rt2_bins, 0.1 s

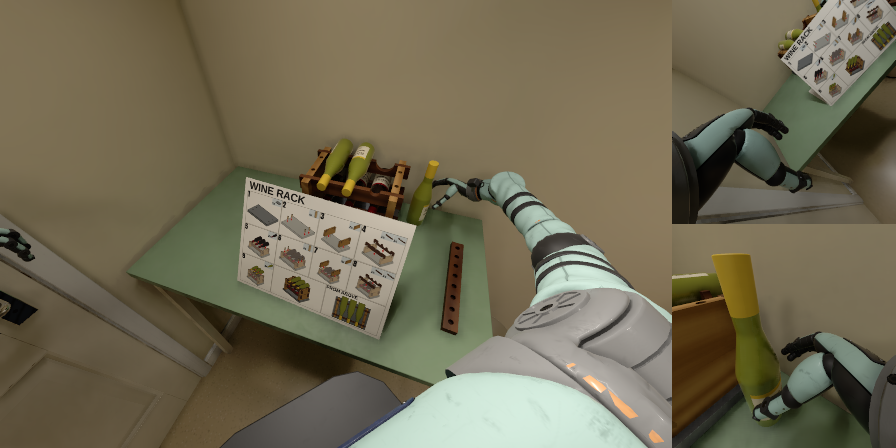R 481 -595 113, 33 65 -69, 89 -46 -1, 76, tips 13 -5 104, 20 84 105, 5 83 105. L 473 320 321, 0 0 -100, -63 78 0, 63, tips 13 -1 105, 21 -77 105, 6 -77 106. Base. Head -27 46. Camera 77 -37 639, 60 -31 -73, -45 -89 1

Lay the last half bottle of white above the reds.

0 131 133 123 128 128 128 16 128 128 128 128 128 128 128 128 128 128 128 128 128 128 128 57 128 128 128 128 128 128 128 128 128 128 128 128 128 128
